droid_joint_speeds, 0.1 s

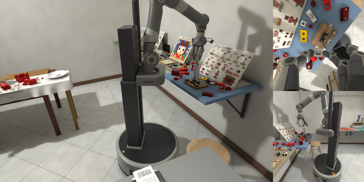R joints -12 3 17 119 -19 68 132, 425 201 1006, 0 1 -100, -51 -86 -1, 27, tips 0 -27 175, 30 94 177, 0 24 178, -30 99 175. Torso joints 684. Base. Camera 209 -1232 1427, -19 87 -45, 98 18 -7

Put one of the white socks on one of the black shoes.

[0.17, -0.13, -0.17, 0.14, 0.04, -0.01, -0.31, 0.92, 0.000, 0.000, 0.000, 0.000, 0.000, 0.000, 0.000, 0.000, 0.000, 0.000, 0.000, 0.000, -0.001, 0.000, 0.000, 0.00]
